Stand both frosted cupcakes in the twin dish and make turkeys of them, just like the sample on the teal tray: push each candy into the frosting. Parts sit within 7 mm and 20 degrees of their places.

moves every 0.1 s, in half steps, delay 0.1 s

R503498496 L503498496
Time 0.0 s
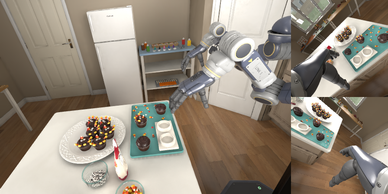C531 R560595472500600500400500508096t515488623i521606624m504606625r487607622l472604602e641596484 L529586366501600500600499492096t515512623i521394624m504394625r487393622l472396602e608586381

R503492496 L503494496
R501480497e500482500 L501480497e500482500
R502464499e502464499 L502464499e500464500
R504452498e498454501 L504452498e500454500
R503446496e496452505 L503448496e496452502
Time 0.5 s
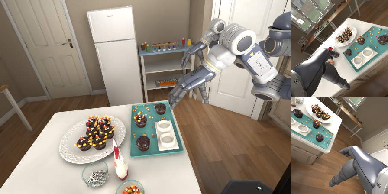C531 R560588472500600500400500508096t515488623i521606624m504606625r487607622l472604602e641590485 L529579366501600499600499492096t515512623i521394624m504394625r487393622l472396602e607579381

R503450496e496454502 L503452496e496454500
R502456499e500458500 L501458497e500458500
R502462499e501464497 L501462497e502462499
R503472496e503472494 L504472498e505470497
R503488496e504488495
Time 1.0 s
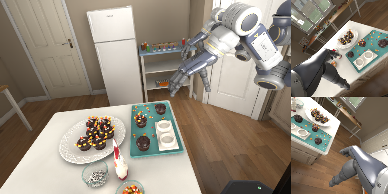C531 R560577472500600500400500508096t515488623i521606624m504606625r487607622l472604602e641579484 L529568366501600499600499492096t515512623i521394624m504394625r487393622l472396602e607568381

hold
hold
hold
hold
B501499500
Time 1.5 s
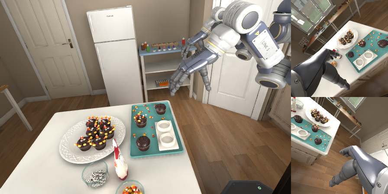C531 R560577472500600500400500508096t515488623i521606624m504606625r487607622l472604602e641578484 L529568366501600499600499492096t515512623i521394624m504394625r487393622l472396602e608568381

L503498496 B505493502
B513484506
B521474510
B529466513
B534459515
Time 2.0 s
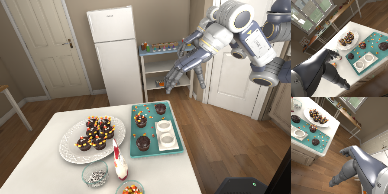C531 R551576480500600500400500505096t515488623i521606624m504606625r487607622l472604602e630578495 L523568373500600500600500495096t515512623i521394624m504394625r487393622l472396602e600568391

B538454516
B540452517
B541452518
B540453518
B536456516
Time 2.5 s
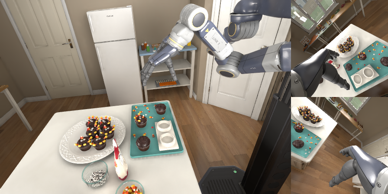C531 R522577501500600500400500499096t515488623i521606624m504606625r487607622l472604602e602578520 L501568392501600499600499501096t515512623i521394624m504394625r487393622l472396602e578568414

B531462514
B525470511
B518478508
B510488505
hold
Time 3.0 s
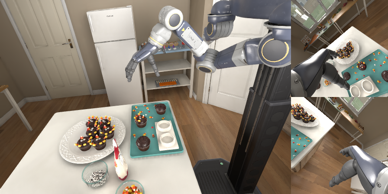C531 R506577512500600500400500495096t515488623i521606624m504606625r487607622l472604602e585578534 L489568402501600499600499505096t515512623i521394624m504394625r487393622l472396602e565568427

hold
hold
hold
hold
hold
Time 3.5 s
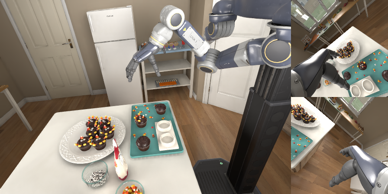C531 R507577511500600500400500495096t515488623i521606624m504606625r487607622l472604602e585578533 L490568401501600500600499505096t515512623i521394624m504394625r487393622l472396602e565568426

hold
hold
hold
hold
L502498499
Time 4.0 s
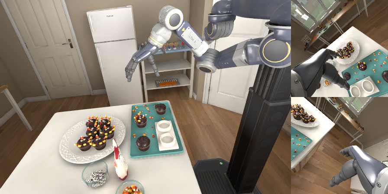C531 R507577511500600500400500495096t515488623i521606624m504606625r487607622l472604602e585578533 L490568401501600500600499505096t515512623i521394624m504394625r487393622l472396602e565568427

L498494501501500502500
L495486503503500505500e494500497
L490474503507500510500e486504491
L488464504509498513500e480504488
L486454507511498517500e477502487
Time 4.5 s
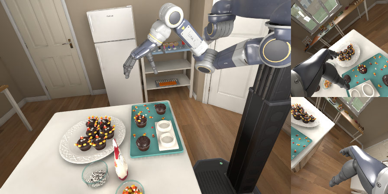C531 R506577511500600500400500495096t515488623i521606624m504606625r487607622l472604602e585578533 L487563403494600504600506506096t515512623i521394624m504394625r487393622l472396602e563569425

L484444513512500519500e471502484
L484434517514502522500e466500477
L485428519515504524500e464504474
L490424523516506526500e461504469
L494422528516508526500e456502464
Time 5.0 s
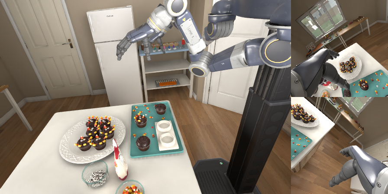C531 R506577511500600500400500495096t515488623i521606624m504606625r487607622l472604602e585578533 L481545409474595516597525505096t515512623i521394624m504394625r487393622l472396602e553569419

L501422533513510525500e457506461
L510428540512514523500e454502456
L517438545508516520500e453502450
L521450550506518515500e453500445
L528466553502520512500e455498440
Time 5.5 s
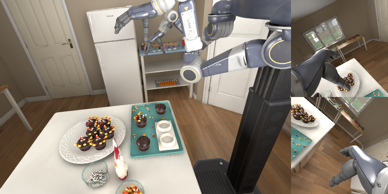C531 R506577511500600500400500495096t515488623i521606624m504606625r487607622l472604602e585578533 L483527421459587528590543496096t515512623i521394624m504394625r487393622l472396602e541569406

L534484557499522507500e459500438
L540502558496522502500e463498438
L544516558494520497500e466492439
L547528559494518492500e467486441
L547536559493514490500e470480446
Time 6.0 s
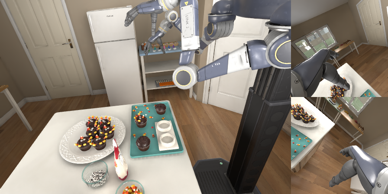C531 R506577511500600500400500495096t515488623i521606624m504606625r487607622l472604602e585578533 L493529438464588531587543478096t515512623i521394624m504394625r487393622l472396602e531568390

L547544555493510486500e472474451
L546550548492506484500e475468457
L541556540492502484500e479464459
L536560531491498482500e481462463
L530566518490492481500e483460468
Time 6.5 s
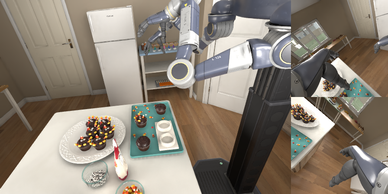C531 R506577511500600500400500495096t515488623i521606624m504606625r487607622l472604602e585578533 L504544451478595524592528472096t515512623i521394624m504394625r487393622l472396602e525559378

L522572507490488481500e486460469
L516572496489486483500e489464470
L510570485487482484500e491466473
L506568477487480484500e492470472
L503562471488480486500e494468476
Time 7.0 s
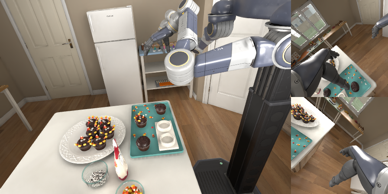C531 R506577511500600500400500495096t515488623i521606624m504606625r487607622l472604602e585578533 L508564449491599511598510484096t515512623i521394624m504394625r487393622l472396602e522549370

L500556470490480489500e496474479
L499548469491480491500e497476481
L498540470494482492500e498478483
L500532473494486492500e499484489
L500522478495488494500e500488496
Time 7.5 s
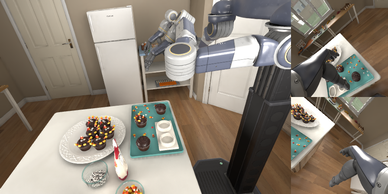C531 R506577511500600500400500495096t515488623i521606624m504606625r487607622l472604602e585579534 L507577441499600502600501501096t515512623i521394624m504394625r487393622l472396602e521543365

L501514484496492497500e500490496
L502508490497496499500
hold
hold
hold
hold
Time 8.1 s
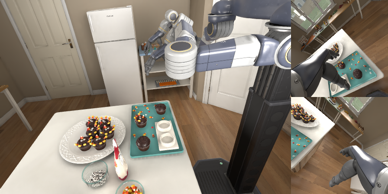C531 R506577511500600500400500495096t515488623i521606624m504606625r487607622l472604602e585578533 L507579439500600500600500505096t515512623i521394624m504394625r487393622l472396602e521542364

hold
L505496497
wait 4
Ri499500500m500490500r500497501
Ri497500500m500466493r500476499l501488505
Ri495500500m501445471r501442481l505457504
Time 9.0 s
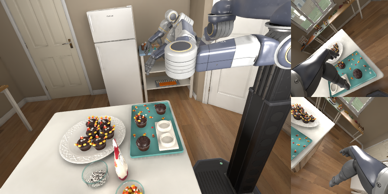C531 R506577511500600500400500495096t515488623i520606624m504594625r487600623l472602603e585578533 L507579439500600500600500505096t515512623i521394624m504394625r487393622l472396602e521542364

Ri495500500m502450457r502439455l507437481
Rm502471460r502460450l506449455
Rm501491478l502476457
Rm501497492r501499487l500497475
Rm500500495r501500497l500500494
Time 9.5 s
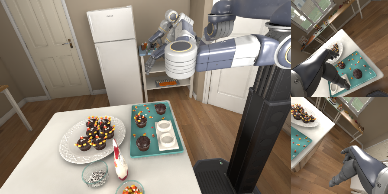C531 R506577511500600500400500495072t515488623i515605624m506544578r489540571l478538564e585578533 L507579439500600500600500505096t515512623i521394624m504394625r487393622l472396602e521542364

Rm500500496r501500498l501500498
R503500496t500503501i500492502r500500496l501501497 L503502496t500497501i500503501m500503500r500503500l500502501
R503508494500492500500t500511502i500490502 L503516496t500496501i500505501m500505500r500505500l500503502e500494496
R506518490500480500500t500511501i500491501 L501532497t500495501m500505500r500505500e501490493
R509534486500468500500t500511500i500495500 L501556497t500495501i500506500m500505500r500505500e501508493
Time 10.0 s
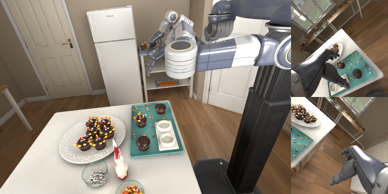C531 R507579510500600500401500488058t515497625i515596626m506544575r490540567l479539560e586580532 L507583439500600500600500505095t515508624i521399625m504398625r488398622l472398604e521541363

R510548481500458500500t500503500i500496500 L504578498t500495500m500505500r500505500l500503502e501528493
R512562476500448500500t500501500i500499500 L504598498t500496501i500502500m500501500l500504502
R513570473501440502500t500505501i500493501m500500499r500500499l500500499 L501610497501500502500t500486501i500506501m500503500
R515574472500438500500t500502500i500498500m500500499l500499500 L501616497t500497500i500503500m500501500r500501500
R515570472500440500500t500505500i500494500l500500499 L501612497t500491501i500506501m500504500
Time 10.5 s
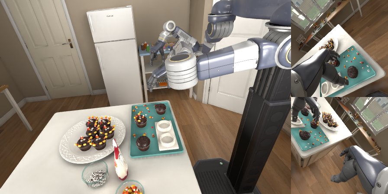C531 R509596504501600500418500442049t515503625i515590626m506544574r490540566l479539559e590590525 L507610439500600500600500505077t515496626i521407626m504403625r488403622l472402606e522554362

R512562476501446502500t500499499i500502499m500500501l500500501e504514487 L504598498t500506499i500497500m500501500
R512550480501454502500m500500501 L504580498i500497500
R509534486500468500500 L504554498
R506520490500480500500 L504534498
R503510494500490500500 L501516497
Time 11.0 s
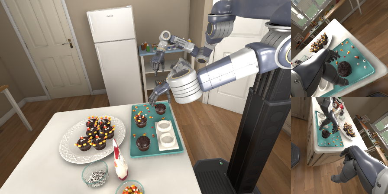C531 R512609500500600500445500417050t515502624i515591625m506544575r490540566l479539560e591593523 L507629439500600500600500505083t515502625i521404626m504404625r488403622l472402606e525565363

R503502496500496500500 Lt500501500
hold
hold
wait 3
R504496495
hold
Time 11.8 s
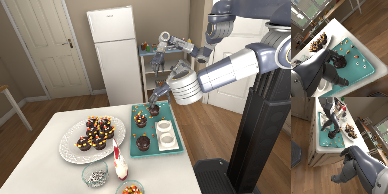C531 R512609499500600500446500416050t515502624i515591625m506544575r490540566l479539560e590593523 L507630438500600500600500505084t515503625i521404626m504404625r488403622l472402606e525565363

hold
hold
L499486498500502500500
L492474497500506500500
L476472492500514500500e493476479
L463482490500520500500e494474467
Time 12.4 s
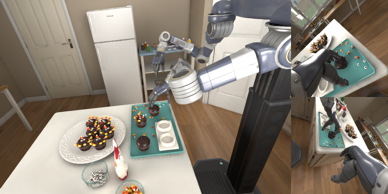C531 R512609499500600500446500416050t515502624i515591625m506544575r490540566l479539560e591593522 L506626438500600500600500502084t515503625i521404626m504404625r488403622l472402606e524562360

L461500491503520501500e498486470
L471518492503516501500
L486522494500510500500
L496520497
L502512499
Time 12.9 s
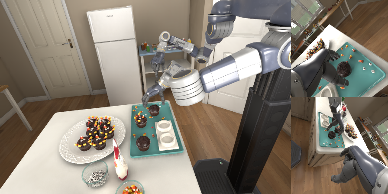C531 R512609499500600500446500416050t515502624i515591625m506544575r490540566l479539560e591593523 L498629437500600500599500488084t515503625i521404626m504404625r488403622l472402606e525562356

hold
hold
hold
hold
L503512496t500492500i500507500m500508500r500509500l501505502
L503526496t500489500i500511500m500512500r500512500l501508503
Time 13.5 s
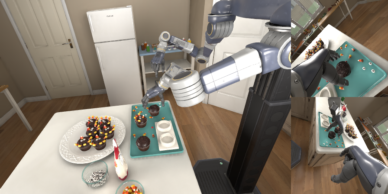C531 R512609499500600500446500416050t515502624i515591625m506544575r490540566l479539560e590593523 L498631437500600500599500488082t515502625i521405626m504405625r488404622l472403606e525563356

L500530496t500489500m500512500r500512500
L501526497t500490500i500510500m500512500r500512500l500510502
L502516499t500490500i500511500m500511500r500511500l500514501
L502506499t500490500i500510500m500505500r500505500
Li500505500m500505500r500505500l500503500e498494501
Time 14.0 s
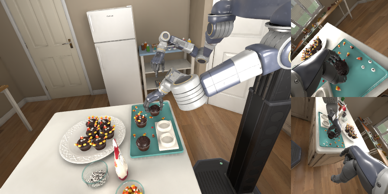C531 R512609499500600500446500416050t515502624i515591625m506544575r490540566l479539560e591593523 L497637436500600500599500488050t515487625i521422626m504422625r488423622l473421610e526566356

Lt500498500i500504500l500502500
Lt500497500
Lt500499500m500501500r500504500l500504500
Lt500493499i500504499m500502499r500505500l500505500
Li500505499r500505500l500505500
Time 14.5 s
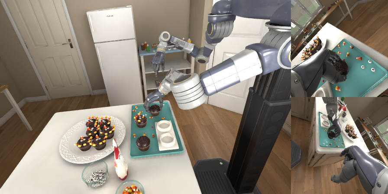C531 R512609499500600500446500416050t515502624i515591625m506544575r490540566l479539560e591593522 L497637436500600500599500488047t515486625i521424626m504424625r488427622l473425610e526565356

Lt500492499
Lm500502500r500503500
Ll500501500
Li500504499m500502500
Lt500494499m500502500r500502500l500501500
Li500504500l500501500
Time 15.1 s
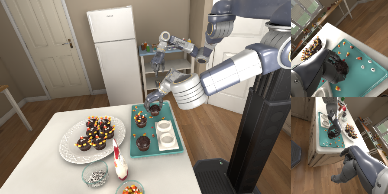C531 R512609499500600500446500416050t515502624i515591625m506544575r490540566l479539560e591593522 L497637436500600500599500488041t515482624i521427625m504426625r488430622l472429610e526565356

Lm500502500
Rt500503498i500495494 L504496498t500496500r500502499l500501500
Rt501509492i501487482 L504484498m500502500r500503499l500502500
Rt501513483i501488483 L502470495t500497500
Rt500510485i500494490 L503454485m500502500
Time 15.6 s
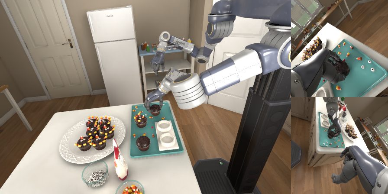C531 R512609499500600500446500416035t517511617i516579610m506544575r490540566l479539560e591593522 L498634436500600500599500488041t515483625i521428626m504426625r487432622l472431610e525564356

Rt499503492i500498497 L512446467t500496500i500502500r500502500e496472466
Rt499500499i500500499 L521448437t500497500e503470437
Rt500503501i501495498m500500499l500500499 L531460407e516476410
Rt500501499i500499500m500500499 L535472389r500502500l500501500e530480394
Rt500504498i500496499 L534488392e539486398
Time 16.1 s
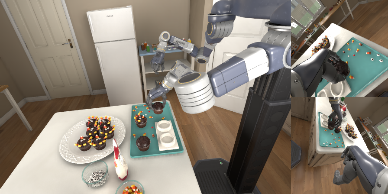C531 R512609499500600500446500416027t516517609i516575607m506544574r490540566l478539559e591593522 L503622418500600500599500488042t515484625i521428626m504427625r487432622l472431610e529557336

Rt500498499i500502501 L528510415e538494421
Rt500499499m500500501r500500501l501500500 L521528441e531504448
Rt500500499 L510532472e517510477
L503526492
L502512499
